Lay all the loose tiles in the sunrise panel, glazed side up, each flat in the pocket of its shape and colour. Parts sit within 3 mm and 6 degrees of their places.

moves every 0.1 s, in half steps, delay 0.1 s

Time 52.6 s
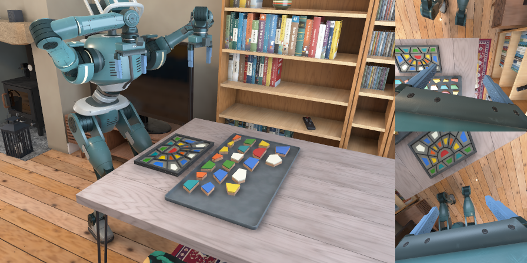C523 R437583575499600501433500426110e374539534 L506581624500600500567500574110e511538697

hold
B504498499
B513494496
B525487492
B537481489
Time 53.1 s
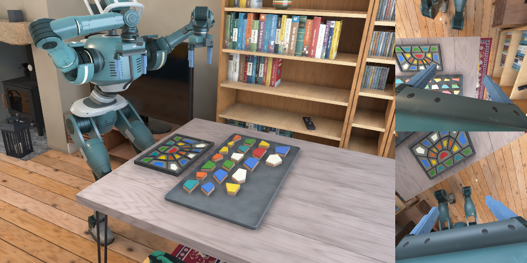C523 R438582571500600500432500426110e375539532 L507581620500600500568500574110e512538695

B546476486
B552474485
B555472484
B554472484
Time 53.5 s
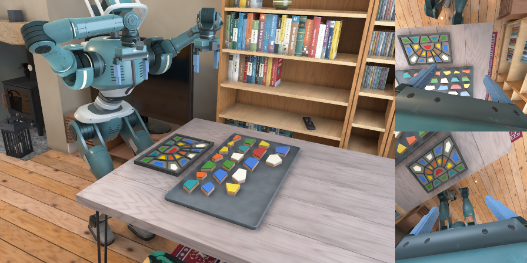C523 R442583548499600500429500429110e377539514 L514581593500600500571500571110e521538671

B550474484
B543478487
B533483490
B521489493
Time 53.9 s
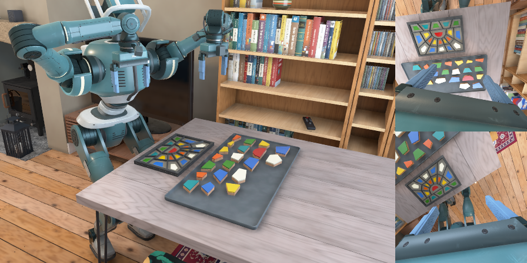C523 R446583524499600501426500432110e379539492 L519581566500600501574500568110e530538642

B509496497
hold
hold
hold
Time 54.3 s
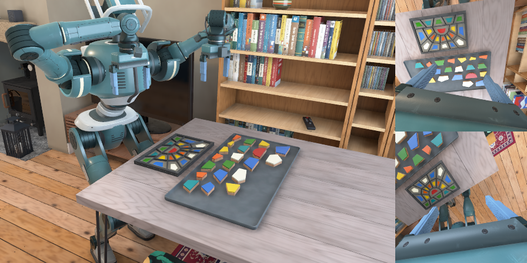C523 R446583520499600501426500433110e380539486 L520581562500600500574500567110e532538634

hold
hold
hold
R482508492 L506518502500484500460
R458520480 L512540504500466500460
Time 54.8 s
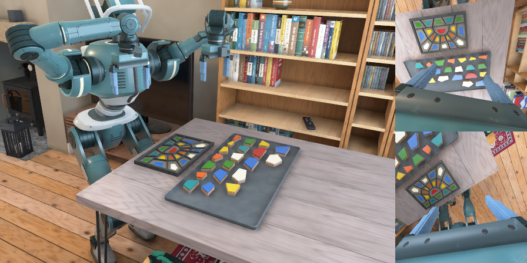C523 R446583520499600501426500433110e380539486 L520581562500600500574500567110e532538635

R428534464 L520570508500442500460
R406546452 L528594510500420500460e512524516
R394550448 L532606510500410500460e512526514
R392552448 L532606510500410500460e512528510
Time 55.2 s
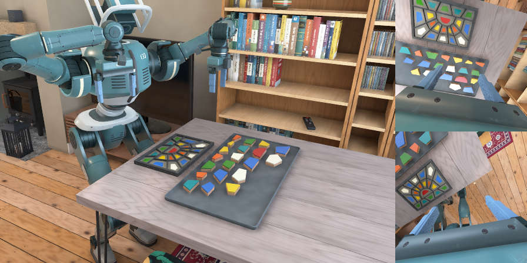C523 R432589513500600501426500433110e364548484 L524595563500600501541499591080e534542637

R392552448 L532606512500410500460
R392550448 L532606512500408500467e520550506
R392550448 L532606512500408500500e522558504
R398548450 L532606512500410498500e520562502
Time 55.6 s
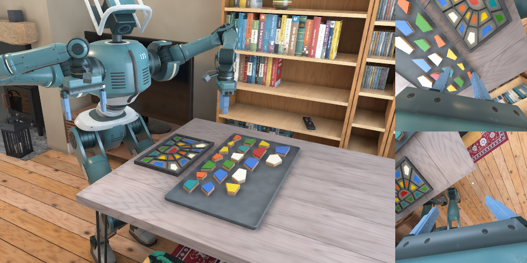C523 R409601502500600501426501433110e337566490 L531619566500600501475499597044e538550639

R422536462 L532604510500410498500e516558500
R452524476 L530598510498414498500e512556500
R478510488 L524576508498434498500
L514546504500458500500
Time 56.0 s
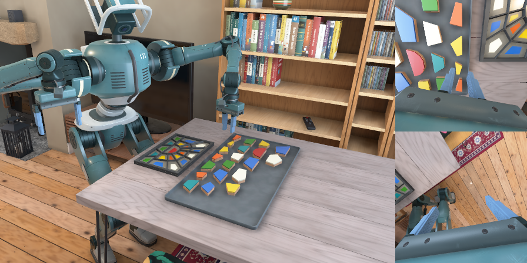C523 R392609494500600501426501433110e322579503 L538641568500600501421499561029e541563639

L506520500500480500500
R500500498
hold
hold
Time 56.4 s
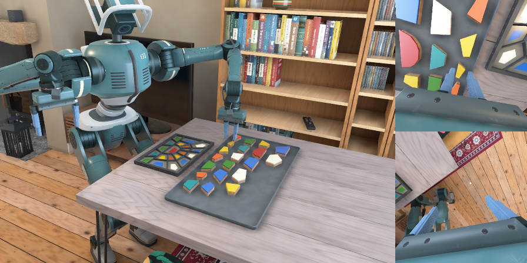C523 R391609493500600500426500433110e321580503 L539648569500600501410500544029e542566638

L500500500
hold
L500508502
L500524502
L500532500
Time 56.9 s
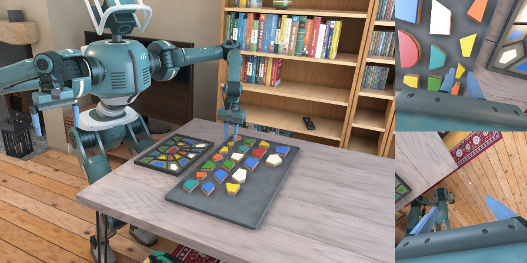C523 R391609493500600500426500433110e321580503 L539649569500600501410500545029e542566638

L500528500
L500520500
L500512500
L500506500
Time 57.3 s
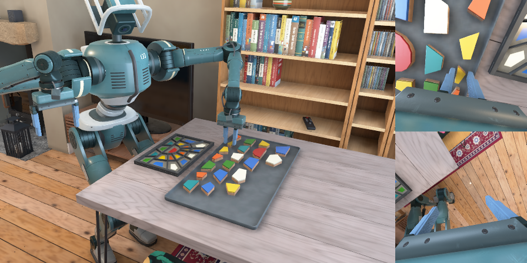C523 R391609493500600500426500433110e321580503 L539654569500600501410500545029e542568637

hold
hold
L500500500500500500484
hold
hold
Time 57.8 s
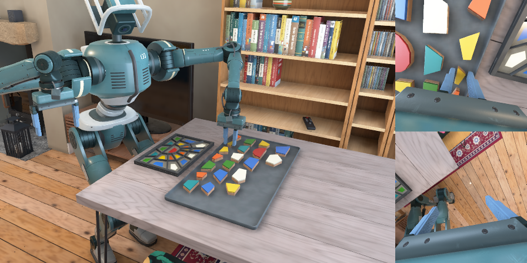C523 R391609493500600500426500433110e321580503 L539655569500600501410500545025e542568637

hold
hold
L500500500500500500491
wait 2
L500482500
L498466500500496500500
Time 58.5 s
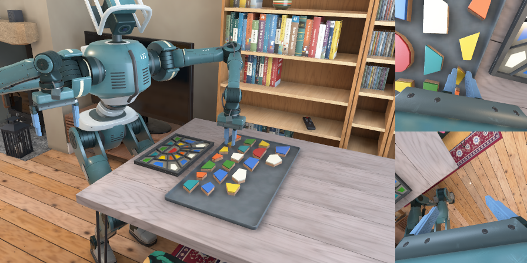C523 R391609493500600500426500433110e321580503 L539655569500600501410500545020e542568637

L488458496500484500500
L474462492500466500500
L452474486500438500500e498480484
L436486482500414500500e498478468
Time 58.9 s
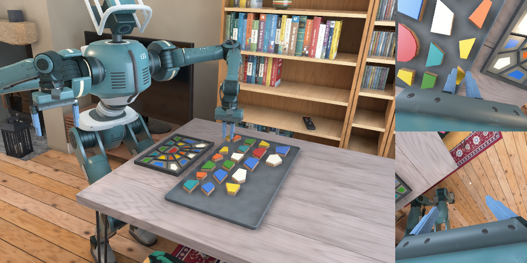C523 R391609493500600500426500433110e321580503 L535646568500600501404500527020e542566638

L428496480500404500500
L428500478500402500500
L428500478500402502500
L428500478500402502500
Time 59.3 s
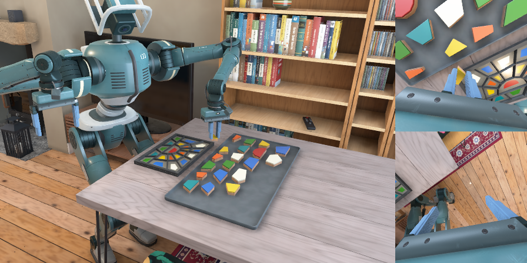C523 R391609493500600500426500433110e321580503 L520645563500600501409501458020e542562630

L426500480500402500500e494486448
L428500480500402500500e490486442
L430504480500402500500e488490440
L432508480500408500500
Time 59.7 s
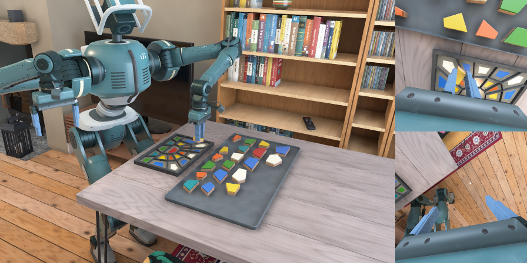C523 R391609493500600500426500433110e322580503 L504645559500600501460501409020e540560619

L448512484498430500500
L468512492498454500500
L486508496500478500500
L496502498
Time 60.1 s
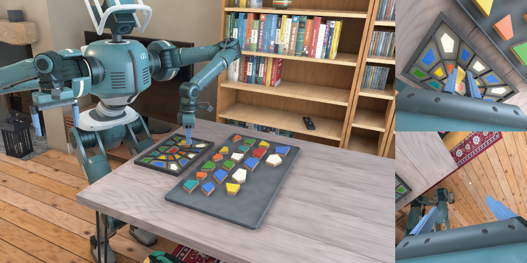C523 R391609493500600500426500433110e321580503 L495648556500600500504500400020e538560609

hold
hold
hold
L500512500500498502500
L502522502
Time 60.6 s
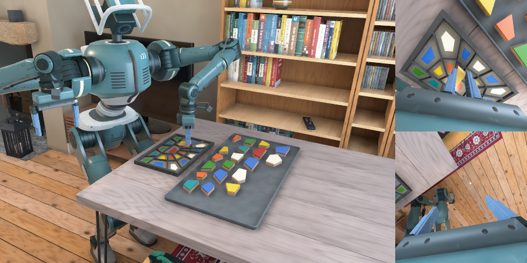C523 R391609493500600500426500433110e321580503 L495648556500600500505500400020e538560608

L502524502500500500500
L500520500
L500514500
L500510500500500500510
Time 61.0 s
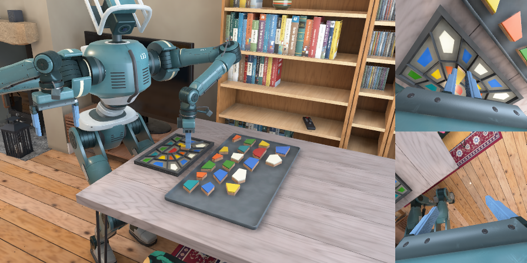C523 R391609493500600500426500433110e321580503 L495653556500600501505501400020e538563607

L500504498500500500506
hold
L500500500
hold
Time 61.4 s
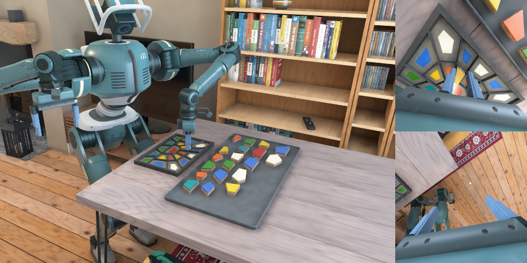C523 R391609493500600500426500433110e321580503 L495654556500600501505501400026e538564606

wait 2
L500484500
L504468498500502500500
L516460490500512500500
L534464480500528500527
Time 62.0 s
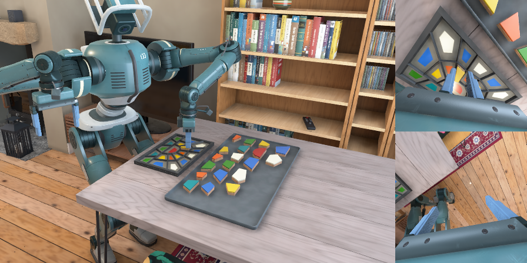C523 R391609493500600500426500433110e321580503 L495650556500600500504500400026e538562608

L562476464500548500500e502490514
L584492452500566500500e502502506
L594504444500574500500
L590508446500572500500
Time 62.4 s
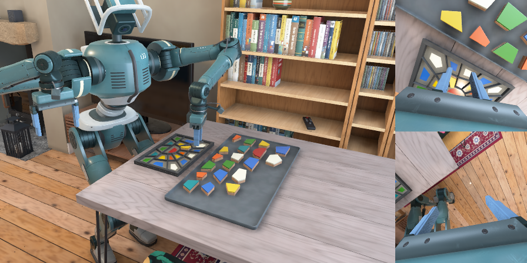C523 R391609493500600500426500433110e321580503 L507645549500600500472500404046e539561610

L568512460500554500500
L542512474498536498500
L518508488498518498500
hold
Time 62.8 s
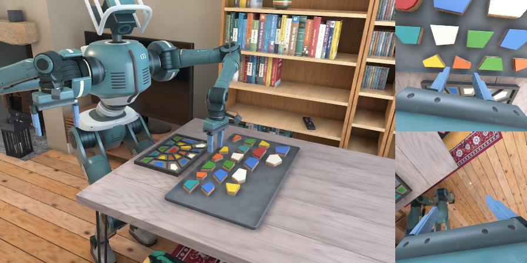C523 R391609493500600500426500433110e321580503 L522647540500600501436500423053e539565608

hold
L500500500500500500500
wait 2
L500518500
L500534498
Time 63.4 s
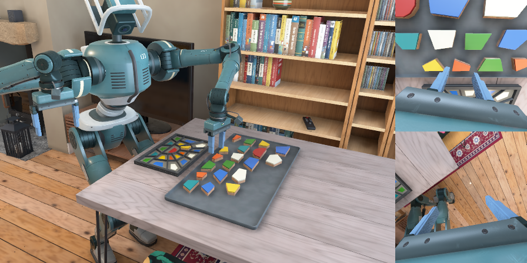C523 R391609493500600500426500433110e321580503 L523648539500600500434500425053e539565607

L502534498
L500524500
L500514500
L500510500
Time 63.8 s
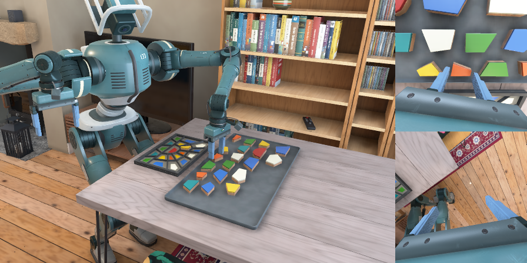C523 R391609493500600500426500433110e321580503 L523654539500600501434500425053e539569606

hold
hold
L500500500500500500483
hold
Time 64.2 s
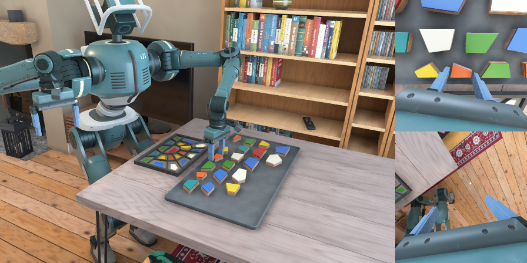C523 R391609493500600500426500433110e321580503 L523655539500600501434500425053e539569606

hold
hold
hold
hold
L500482500
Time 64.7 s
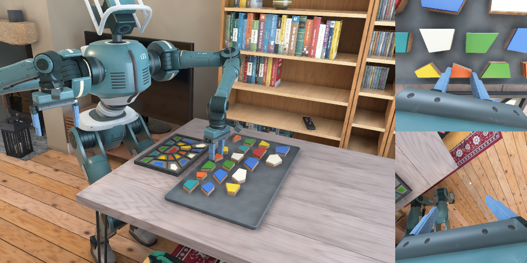C523 R391609493500600500426500433110e321580503 L523655539500600501434500425044e539569606

L496464502500502500500
L482458514500510500500
L462462532500522500500e502470522
L432474556500540500500e504470532
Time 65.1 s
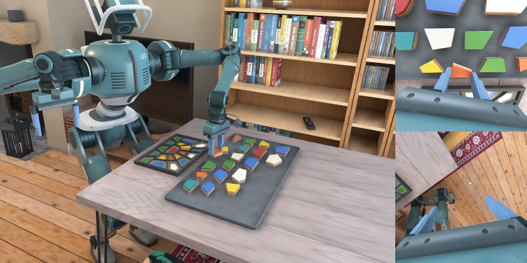C523 R391609493500600500426500433110e321580503 L521649540500600500432500427044e539566608

L408488574500554500500
L398502582502560500500
L402508580502558500500
L426512560500544502500
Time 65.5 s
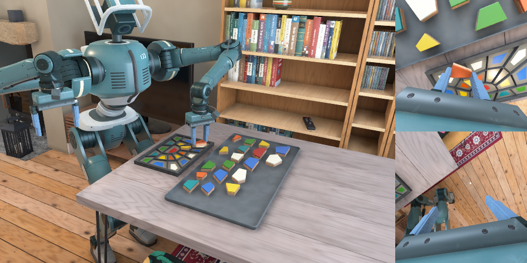C523 R391609493500600500426500433110e321580503 L504646555501600500410500456044e540562614

L452512538500528502500e498500494
L478508518502514502500
hold
L500502500500500500500
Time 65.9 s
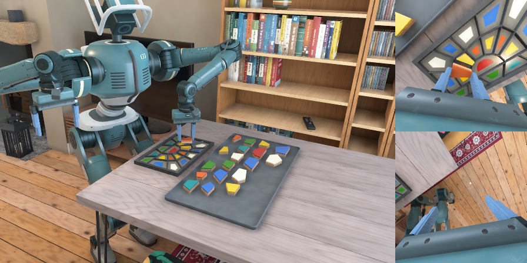C523 R391609493500600500426500433110e321580503 L492648564500600500402500479044e540562613

hold
hold
L498510500
L498522500
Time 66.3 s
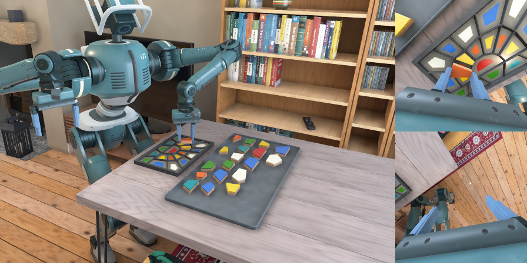C523 R391609493500600500426500433110e321580503 L492648564500600500402500479044e540562613

L500524500
L500520500
L500514500
L500508498500500500510
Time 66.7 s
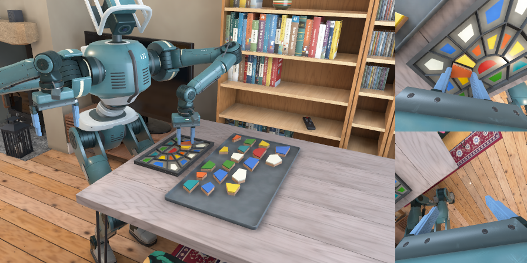C523 R391609493500600500426500433110e321580503 L492653564500600500402500479044e540565612

L500504500500500500506
L500502500
hold
hold
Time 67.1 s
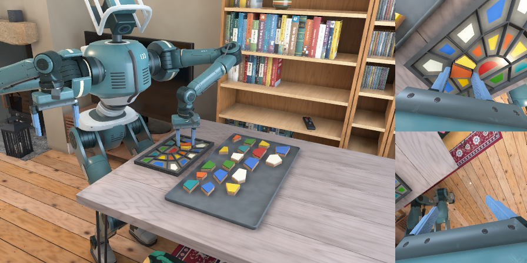C523 R391609493500600500426500433110e321580503 L492654564500600500402500479050e540566611

hold
L500484500
L504468500
L518460496500508500500
L536464490500518500490
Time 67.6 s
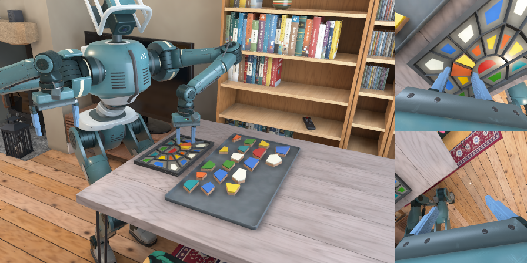C523 R391609493500600500426500433110e321580503 L492651564500600500402500479050e540564612

L566478484500532500500
L590490478500544500500e506496540
L602498474500548500500e504500530
L602500472500550500500
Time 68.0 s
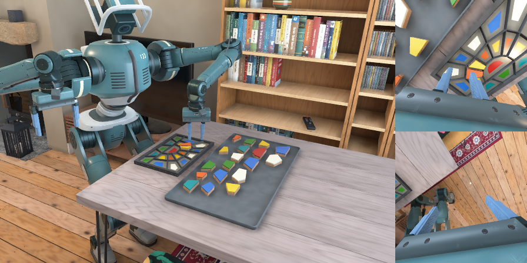C523 R391609493500600500426500433110e321580503 L505646561500600500400500501040e541562620

L600502474500550500500
L596504476500548498500
L572508482500536498500
L544510488500524500500
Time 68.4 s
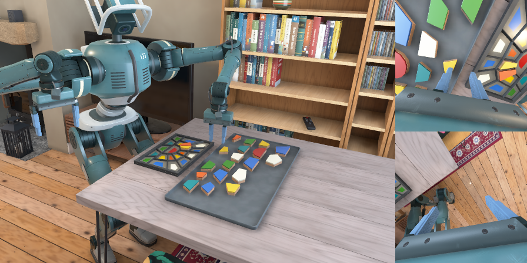C523 R391609493500600500426500433110e321580503 L527646555500600501407499536040e542564623

L520508494
hold
hold
hold
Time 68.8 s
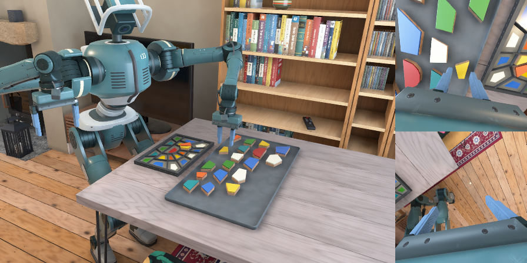C523 R391609493500600500426500433110e321580503 L533648554499600501411499545040e542566623

hold
L500516500
L500532498500502498500
L500534500
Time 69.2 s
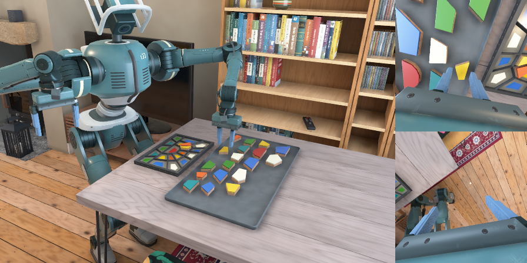C523 R391609493500600500426500433110e321580503 L533650554500600501411500546040e542566623

L500524500
L500514500
L500510500
hold
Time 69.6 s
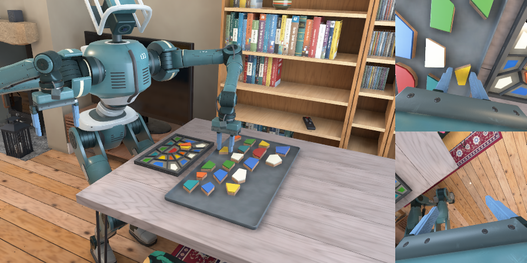C523 R391609493500600500426500433110e321580503 L533655554501600501411500546040e542569621

hold
L500500500500500500484
hold
hold
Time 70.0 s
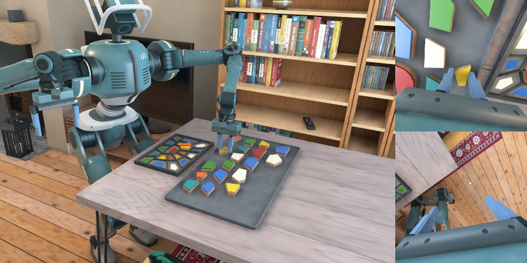C523 R391609493500600500426500433110e321580503 L533655554501600501411500546033e542569621

hold
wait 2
L500482500500500500490
L496464500500498500500
L480458496500490500500e496474500
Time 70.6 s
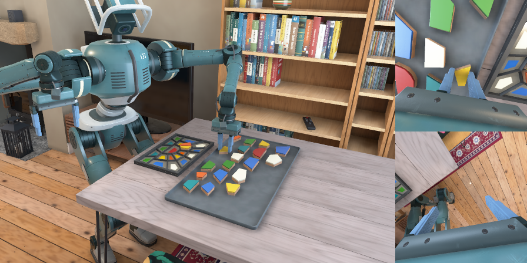C523 R391609493500600500426500433110e321580503 L533654554501600501411500546032e542569621

L458462488500478500500e494472486
R500500500 L424474478500462500500e492478466
L398488472500448500500e488484446
L386496468500442500500e482486430
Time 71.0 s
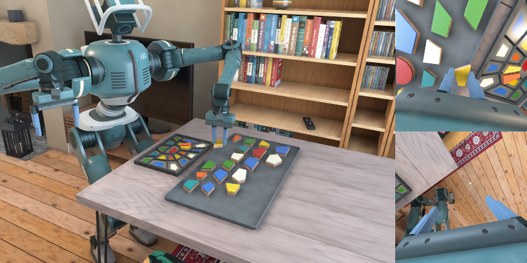C523 R391609493500600500426500433110e321580503 L524646551501600501405500531032e541563618

L384500468500440500500e476488422
L384504468500440500500e468492414
L390508470500442502500e464494418
L418510478500456502500e470500438
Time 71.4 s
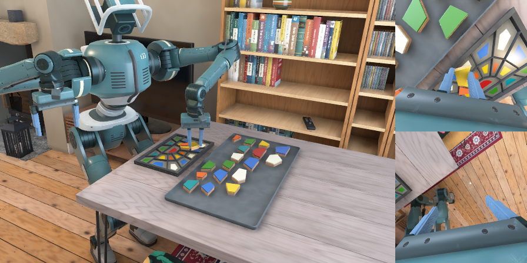C523 R391609493500600500426500433110e321580503 L499646544501600501401501488032e536561601

L450512486500472500500
L476508494498486500500
L492504498
hold
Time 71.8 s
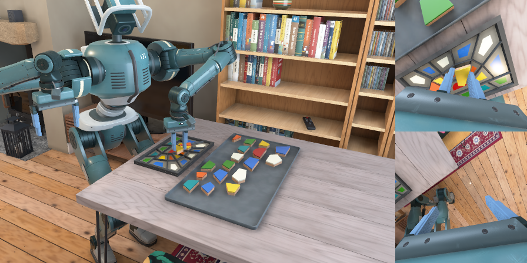C523 R391609493500600500426500433110e322580503 L486648541501600501406501465032e531561591

hold
L500510500
L500520500
L502524500
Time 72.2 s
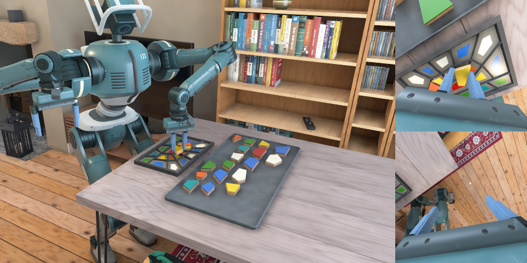C523 R391609493500600500426500433110e322580503 L486649541501600500406501465032e531562591

L502520500
L500514500
L500510500500500500510
L500504500500500500506
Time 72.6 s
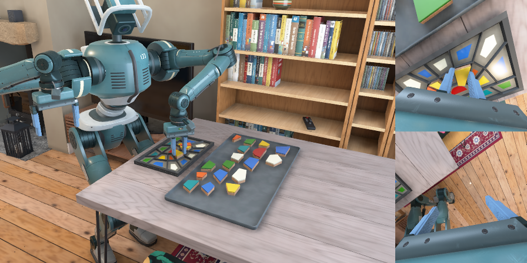C523 R391609493500600500426500433110e322580503 L486653541501600500406501465032e531564590

hold
hold
hold
hold
L500484500
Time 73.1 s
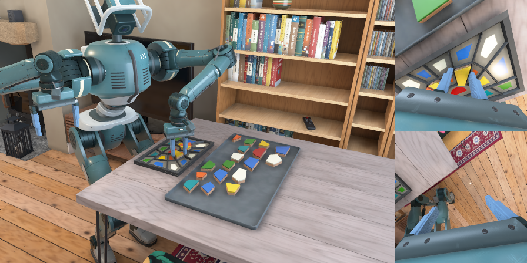C523 R391609493500600500426500433110e321580503 L486654541501600500406501465038e531565590

L502470496500498500500
L510462484500486500500
L520464466500470500505
L534476438500448500500
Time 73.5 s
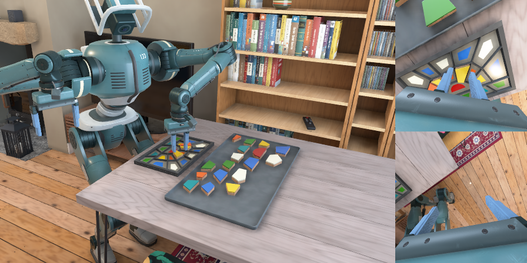C523 R391609493500600500426500433110e321580503 L488648538501600500409501459038e531562591

L544490416500430500500
L550498408500422500500
L552500406500420500500
L552504406498420500500
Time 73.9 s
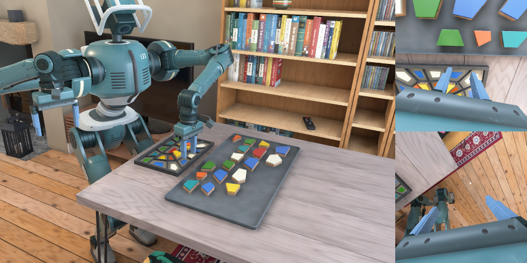C523 R391609493500600500426500433110e322580503 L498645521500600501442501419043e527563585

L550508410498426500500
L538512432498444500500
L522514458500464498500
L512508482500482498500
